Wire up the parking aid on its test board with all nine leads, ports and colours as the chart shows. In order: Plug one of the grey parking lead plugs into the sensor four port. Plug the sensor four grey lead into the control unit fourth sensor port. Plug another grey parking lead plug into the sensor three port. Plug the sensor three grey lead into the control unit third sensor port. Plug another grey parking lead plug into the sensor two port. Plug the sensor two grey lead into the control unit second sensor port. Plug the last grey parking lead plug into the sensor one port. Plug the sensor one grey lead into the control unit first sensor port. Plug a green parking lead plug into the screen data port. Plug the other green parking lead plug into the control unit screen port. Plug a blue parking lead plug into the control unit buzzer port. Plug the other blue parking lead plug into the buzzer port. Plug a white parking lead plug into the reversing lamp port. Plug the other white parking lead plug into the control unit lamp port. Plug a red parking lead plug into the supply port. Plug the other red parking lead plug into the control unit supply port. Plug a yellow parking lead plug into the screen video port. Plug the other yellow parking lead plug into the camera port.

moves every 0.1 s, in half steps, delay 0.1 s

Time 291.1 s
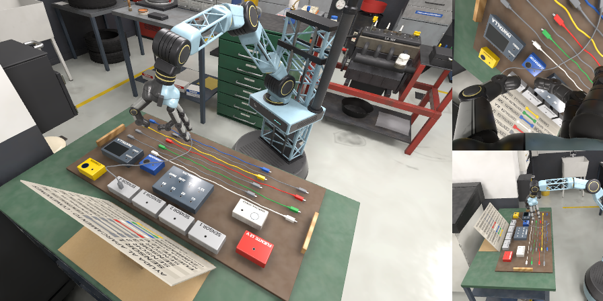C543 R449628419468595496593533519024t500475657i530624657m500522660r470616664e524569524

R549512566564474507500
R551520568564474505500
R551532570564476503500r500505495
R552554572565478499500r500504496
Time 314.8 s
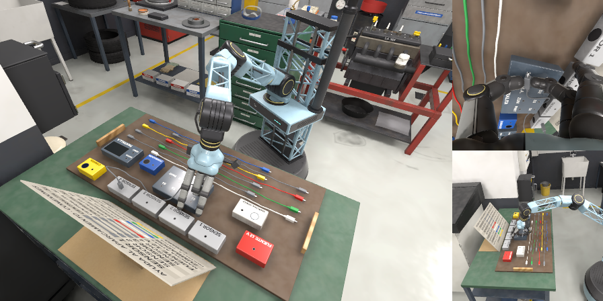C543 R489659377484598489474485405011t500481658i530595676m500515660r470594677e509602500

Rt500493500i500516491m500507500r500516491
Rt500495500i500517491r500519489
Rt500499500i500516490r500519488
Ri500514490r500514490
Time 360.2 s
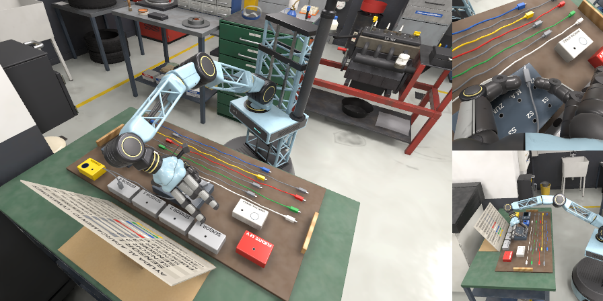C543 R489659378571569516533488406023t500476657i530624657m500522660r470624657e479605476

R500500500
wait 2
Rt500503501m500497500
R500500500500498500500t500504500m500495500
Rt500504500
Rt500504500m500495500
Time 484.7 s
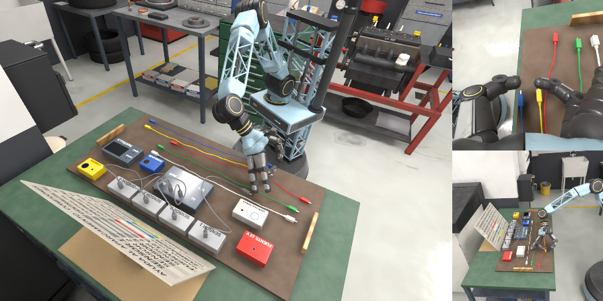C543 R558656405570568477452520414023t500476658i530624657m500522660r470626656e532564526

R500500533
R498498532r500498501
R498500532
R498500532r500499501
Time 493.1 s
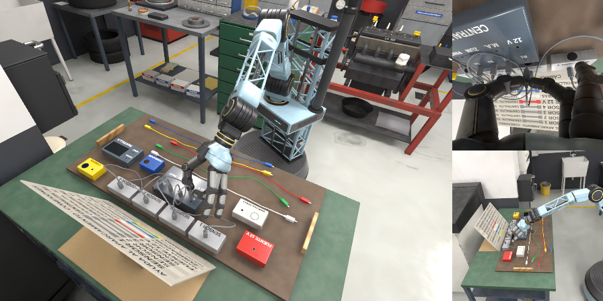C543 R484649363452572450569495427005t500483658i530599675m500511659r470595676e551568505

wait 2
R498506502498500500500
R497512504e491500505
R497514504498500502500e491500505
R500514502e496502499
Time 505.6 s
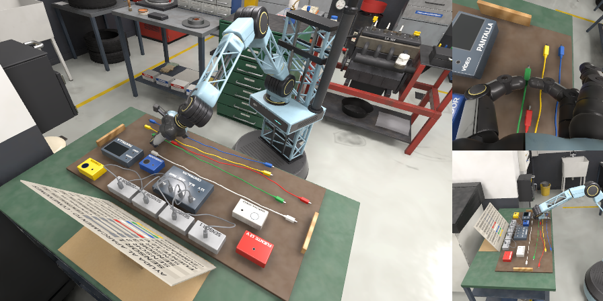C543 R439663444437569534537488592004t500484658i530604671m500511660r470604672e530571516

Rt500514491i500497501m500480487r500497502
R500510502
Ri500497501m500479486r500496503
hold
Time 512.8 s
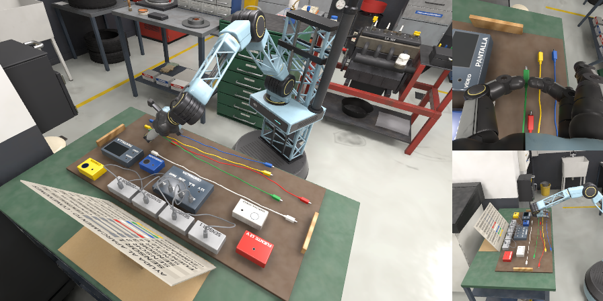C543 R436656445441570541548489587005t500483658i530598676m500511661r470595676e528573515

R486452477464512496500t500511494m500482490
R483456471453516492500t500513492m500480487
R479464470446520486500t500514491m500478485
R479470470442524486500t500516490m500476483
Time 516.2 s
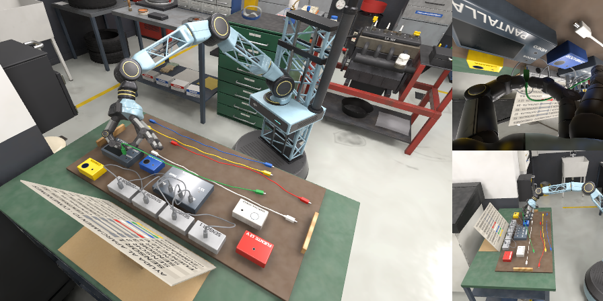C543 R418649410501570429600496498004t500483658i530623658m500511661r470622659e492588547

hold
hold
R500510500501500496500
R500520498
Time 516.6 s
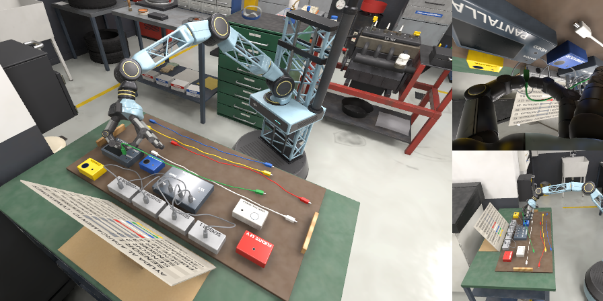C543 R418650410502571429600495498004t500483658i530625657m500511661r470627655e492589547

R498522498499500496500
R500514500
R500506502
R500504500
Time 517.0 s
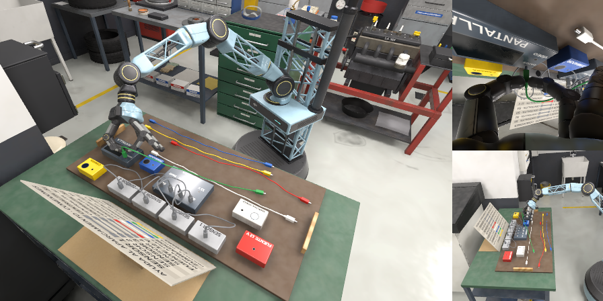C543 R418653410503570429600494498004t500483658i530625657m500511661r470627655e490591547

hold
hold
Rt500502499i500500499m500498498r500498502
R500504500t500505498i500499501m500493496r500496503
Rt500509495i500496503m500487492r500493506
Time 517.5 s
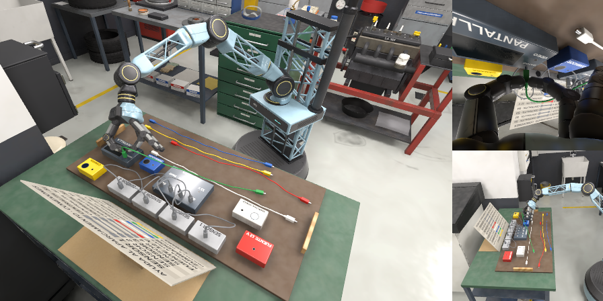C543 R418653410503570429600494498005t500483658i530623659m500511661r470626656e490591547

R500504500t500513493i500494505m500480488r500493506
R502510500t500515491i500492506m500477485r500492506
R502518498t500517490i500492506m500474483r500492506
R502522498i500492506m500474482r500492506
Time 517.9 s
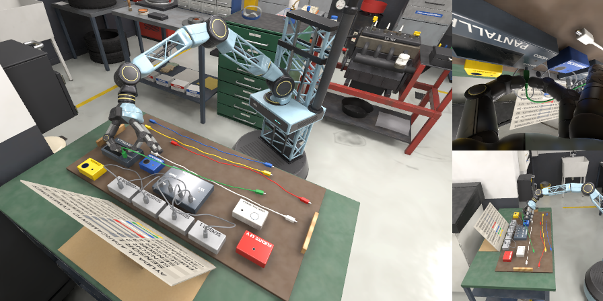C543 R418654410503570428600494498004t500483658i530615665m500511661r470616664e490591548

R502524498i500492505r500492505
R500524498i500492505r500492505
Rr500492505
Ri500493504r500492505
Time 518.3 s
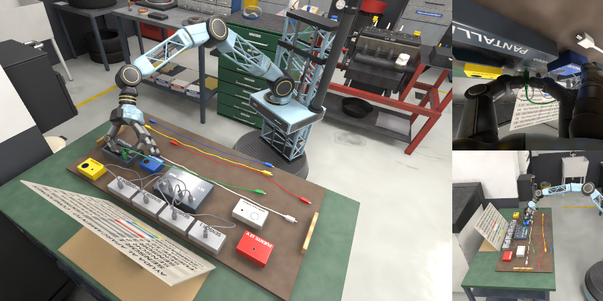C543 R418655410502570428600494498004t500483659i530607670m500511661r470607670e490591548

Rt500517489i500493504r500492504
hold
hold
R501506496t500509495i500497502m500486492r500501500
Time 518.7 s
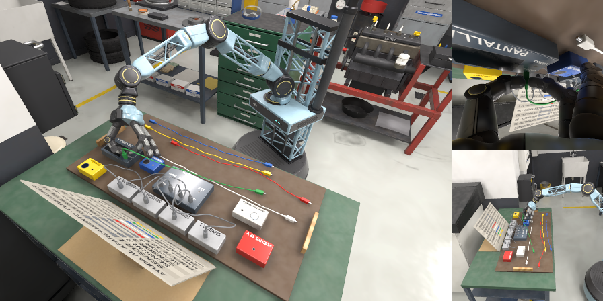C543 R418656410503570429600493498004t500483658i530607670m500511661r470598675e490592548

R501504496t500500501i500501500m500499500r500503499
R501502496t500499500i500499500m500501500r500502499
Ri500501499
R501496494t500498500i500499500m500502500
R501488492t500498500
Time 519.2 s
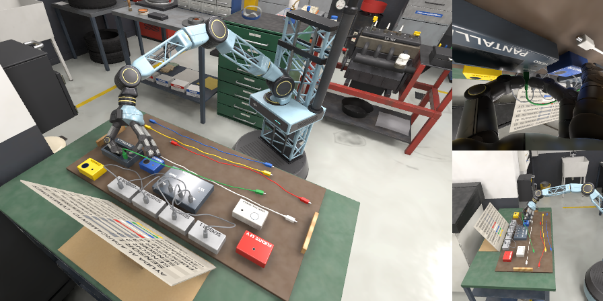C543 R418656410503570429600493498006t500482658i530609669m500512661r470600674e490592547

R500484490502500500500t500494500i500499501m500506500r500502499
R499484492t500493499i500506496m500508499r500513492
R501490494t500495499i500512491m500506499r500516490
Rt500500499i500513490m500502500r500516489
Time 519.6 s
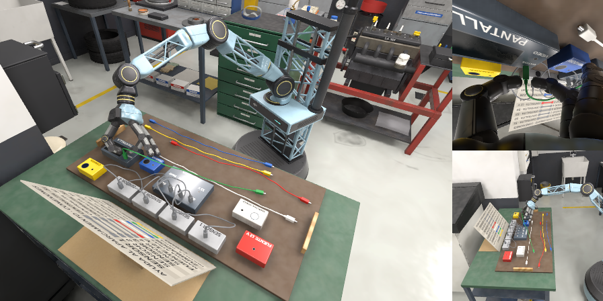C543 R418653408503571429600493498020t500476658i530614666m500519660r470610668e491591545

Rt500503500i500510492r500513490
Ri500506495m500499500r500509493
hold
Rr500502498
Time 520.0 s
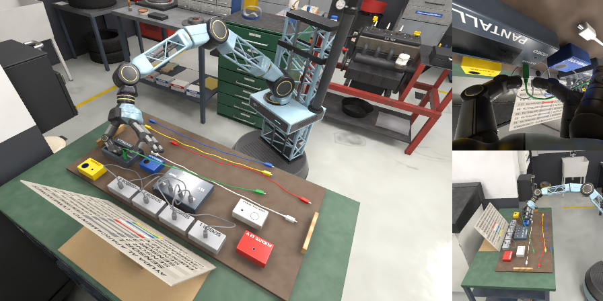C543 R418653408503571429600494498017t500479658i530623658m500519660r470624658e491591545

Rt500501500i500501499m500498500r500501499
Rt500504500m500495500
Rt500505500m500495500
Rm500495500
Rt500504500m500495500
Rt500498500m500495500
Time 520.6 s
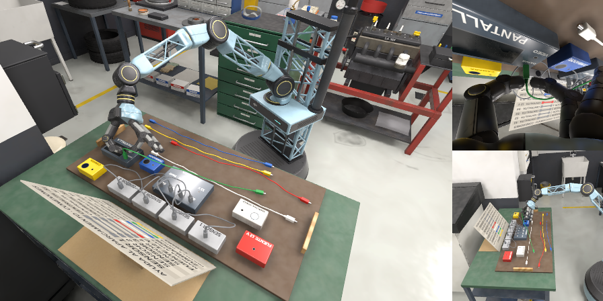C543 R418653408503571429600494498007t500483658i530624657m500513660r470625657e491591545

Rm500495500
Rt500504498i500498501m500494496r500498502
Rt500511494i500493506m500486490r500494506
Rt500516490i500492506m500479483r500493506
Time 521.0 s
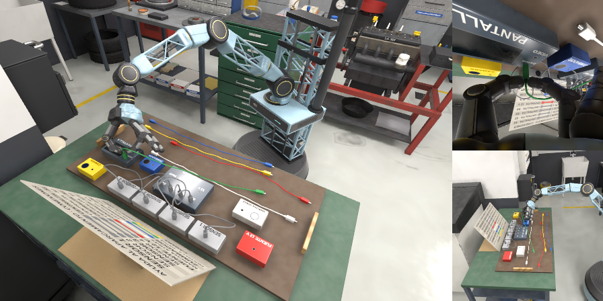C543 R418653408503571429600494498005t500482658i530624658m500509661r470625657e491591545

Rt500516490i500492506m500477482r500491507
Rt500517490i500492506m500475482r500492506
Ri500492505r500495504
Ri500492505r500498501
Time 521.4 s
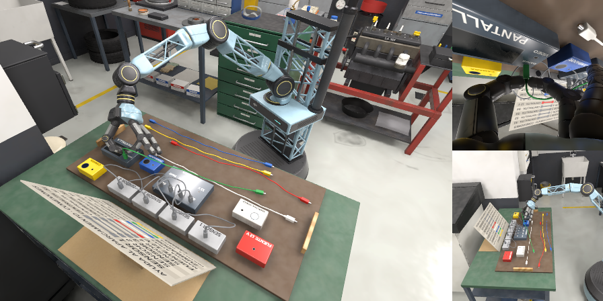C543 R418653408503571429600494498004t500483658i530614665m500510661r470611668e491591545

Ri500492505
Ri500492504r500499501
Ri500492504r500495503
Ri500507496r500507495
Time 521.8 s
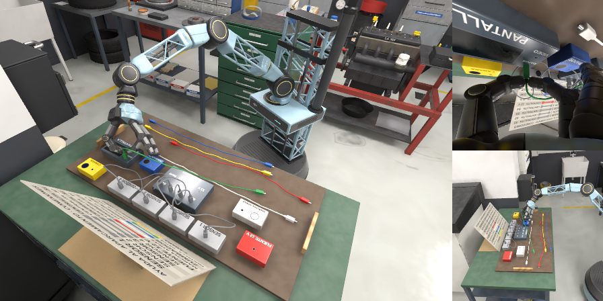C543 R418653408503571429600494498004t500483658i530602672m500510661r470608670e491591545

Ri500514491r500510493
Ri500514491r500511492
Ri500512491r500509493
hold
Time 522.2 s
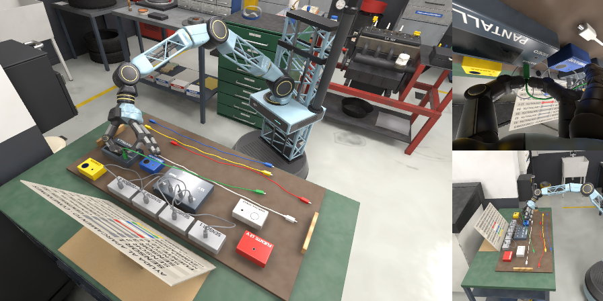C543 R418653408503571429600494498004t500483658i530615664m500510661r470617664e491591545

Ri500506496r500505495
Rr500505495
Ri500503498r500505495
hold
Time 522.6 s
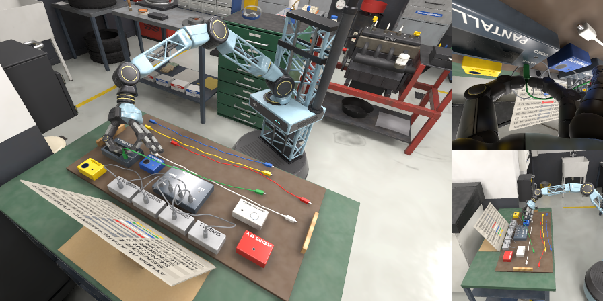C543 R418653408503571429600494498004t500483658i530623658m500510661r470620661e491591545

hold
R498504498
R496506497
R496510499
R498514500
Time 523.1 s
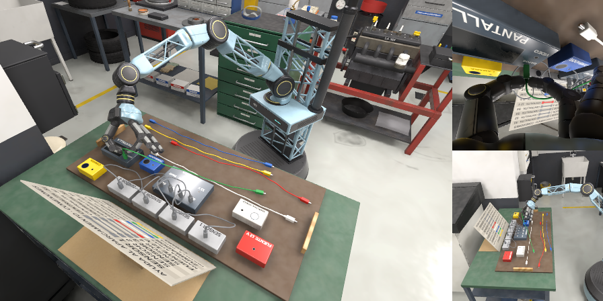C543 R418653408503571429600494498004t500483658i530624658m500511661r470621660e490592545

R498516500
R498520500
hold
hold
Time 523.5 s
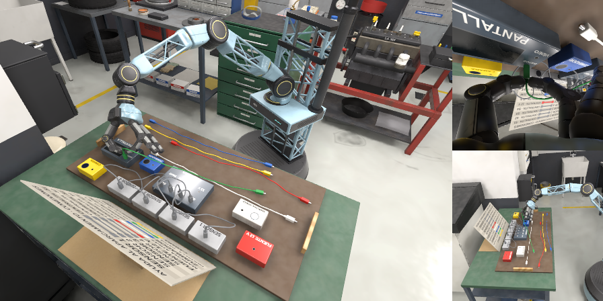C543 R418653408503571429600494498004t500483658i530624658m500511661r470621660e490592545

hold
hold
hold
R496510497t500515491i500502498m500477484
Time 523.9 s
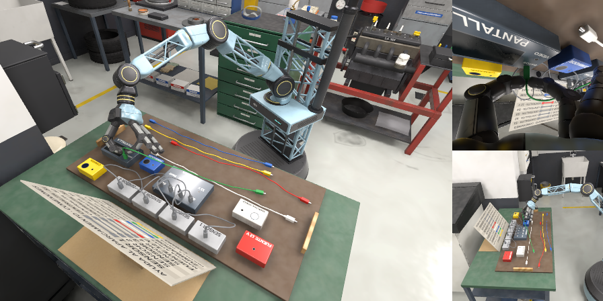C543 R418654408503571429600494498004t500483658i530624658m500511661r470621660e490592545

R496504497t500507497i500501499m500489494r500502498
Rt500499500i500499500m500499500r500501500
R498500500i500499501m500501500
R498482514t500498500r500501499
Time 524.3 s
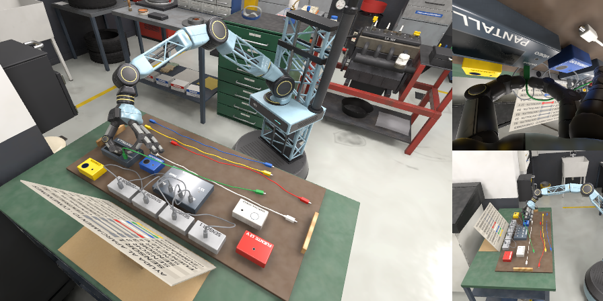C543 R418654408503571429600494498005t500483658i530623657m500511661r470620661e490592545

R496456532m500501500r500499501
R498424548t500497500m500502500r500501500
R510406548501504496500t500495500m500507500r500502499
R547412522503512480500t500492500i500501500m500510500r500503498
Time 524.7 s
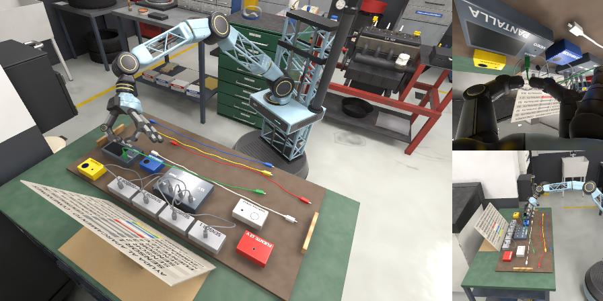C543 R418641416503571429600493497011t500480658i530624658m500514661r470621660e494585551

R587428493506522467500t500494500m500508499
R609456471508530455500t500497499r500502498
R614476465511536447500t500500499r500501499
R608492464514538446500t500501500i500501499r500502498
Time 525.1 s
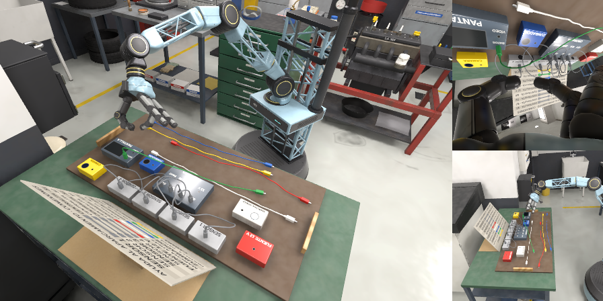C543 R438630413510572432590465476023t500475657i530624658m500522660r470622659e505574550

R606496464514536446500r500503497
R603496467515536448500
R601498467515538448500
R604496466517538448500r500504496
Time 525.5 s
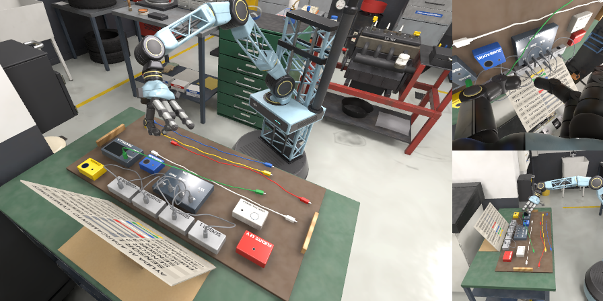C543 R460629406519574435561439449023t500476658i530623658m500522660r470622660e514568545

R601498467519538449500
R601500467521536449500
R602502465521536449500
R602502465523538451500
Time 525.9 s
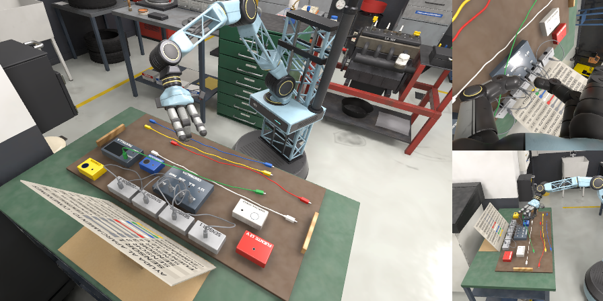C543 R481629399530573439520433429023t500476658i530623658m500522660r470622659e521565539

R601508467525538452500
R606512466525536452500
R606520466527536452500
R612528463529536452500
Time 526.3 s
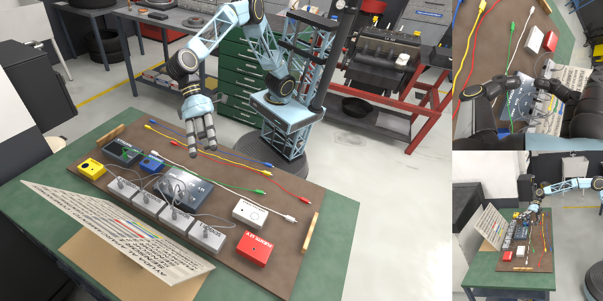C543 R503632392539572443477448418023t500476658i530623658m500522660r470622659e528563533

R614538461528536454500
R614556463528534458500
R608570466525530462500
R592578472519522471500
